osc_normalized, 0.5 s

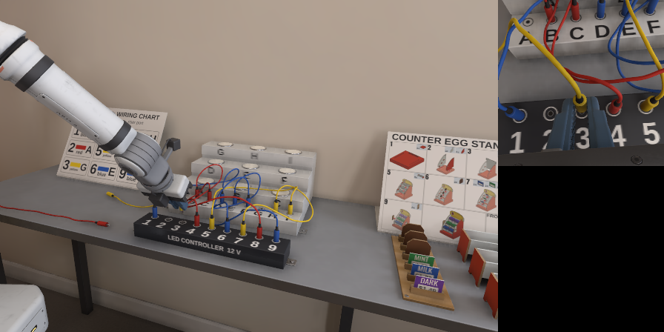R 441 332 97, 23 63 -74, 94 -34 0, 12. Base. Camera 584 -418 427, 4 96 -29, 100 -3 3

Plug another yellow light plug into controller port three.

[0.007, 0.010, -0.046, 0.000, 0.000, 0.000, 1.00, 0.000, 0.000, 0.000]
